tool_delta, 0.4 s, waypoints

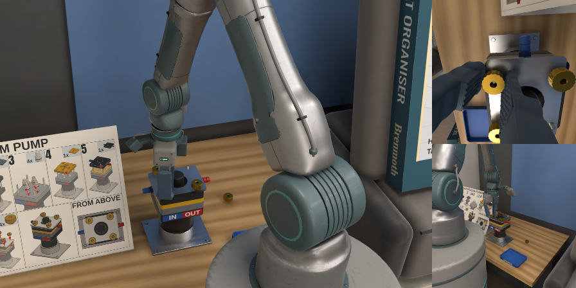R -70 904 1071, 0 100 0, 1 0 100, 23. Base. Camera 1086, 3 59 81, 100 -5 0

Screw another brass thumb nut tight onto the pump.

R500500499500500501515 B500500500
